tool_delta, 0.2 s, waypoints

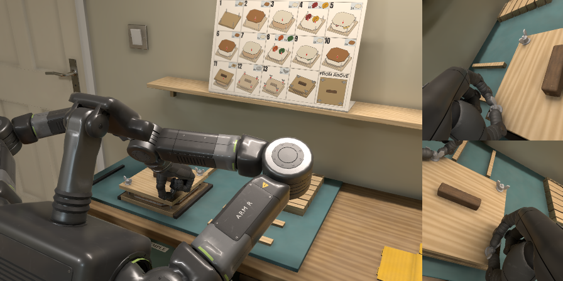R -108 515 855, -13 99 6, 67 4 74, 1, tips 12 35 107, 20 57 108, 6 44 65, -10 41 57, -22 41 52. L -161 515 1056, 17 98 5, -95 18 -25, 1, tips 22 -36 106, 19 -60 110, 6 -44 65, -10 -41 57, -21 -40 52. Base. Camera 578, 0 39 92, 100 1 0

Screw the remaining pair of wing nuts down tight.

R500500501501499518499t506505498i499497499m500500503r500500503l500499503 L502499500500500505499t498490495i501512491m500499498r500498498l500498499 B500500500
